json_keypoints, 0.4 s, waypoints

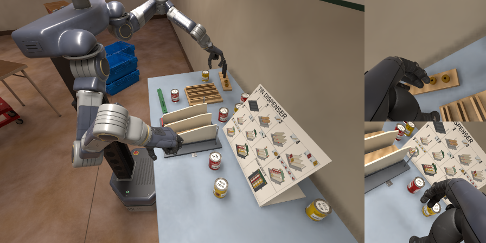R 336 -439 245, -1 0 -100, 86 51 -1, 59, tips 15 10 124, 24 83 125, 7 83 125, -10 40 66, -21 39 59. L 599 251 188, 0 1 -100, -94 -33 0, 49, tips 15 -15 124, 23 -79 125, 6 -79 125, -10 -40 66, -22 -39 60. Base. Camera 417 -791 720, -4 72 -69, 100 0 -5
{"right": {"points": [336.7, -439.4, 365.3, 302.0, -459.3, 245.5, 369.8, -419.6, 245.1], "thumb": [15.0, 9.7, 124.4], "index": [24.2, 83.2, 125.3], "middle": [6.5, 83.2, 125.3], "ring": [-10.3, 40.1, 66.1], "little": [-21.1, 39.2, 59.4]}, "left": {"points": [599.2, 249.9, 308.3, 566.3, 239.1, 188.4, 631.2, 261.9, 188.3], "thumb": [14.7, -15.1, 124.3], "index": [23.3, -79.0, 125.3], "middle": [6.5, -78.8, 125.1], "ring": [-10.0, -39.9, 65.9], "little": [-21.7, -38.8, 59.7]}, "base": [0.0, 0.0, 0.000]}

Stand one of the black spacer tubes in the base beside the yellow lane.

{"right": {"points": [336.8, -439.0, 365.4, 302.0, -458.9, 245.6, 369.9, -419.2, 245.2], "thumb": [15.0, 9.6, 124.4], "index": [24.2, 83.8, 125.3], "middle": [6.5, 83.9, 125.3], "ring": [-10.4, 40.2, 66.3], "little": [-20.6, 38.4, 58.8]}, "left": {"points": [662.4, 385.8, 312.4, 631.1, 373.1, 192.2, 694.4, 399.7, 192.6], "thumb": [14.8, -15.0, 124.4], "index": [23.3, -79.1, 125.3], "middle": [6.4, -78.4, 125.2], "ring": [-10.1, -40.1, 65.2], "little": [-21.5, -38.8, 59.7]}, "base": [0.2, -0.1, 0.000]}
